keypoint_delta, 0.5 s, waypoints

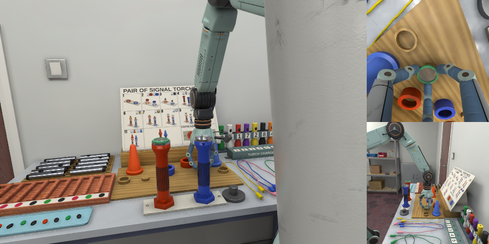R 63 318 756, 0 100 1, -80 0 -59, 39, tips 0 -27 146, 23 14 146, -25 14 146. Base. Camera 351, -1 19 98, 100 3 0

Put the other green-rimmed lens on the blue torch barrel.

R498407482489500491513500509t500506498i494496497m507496498 B500500500
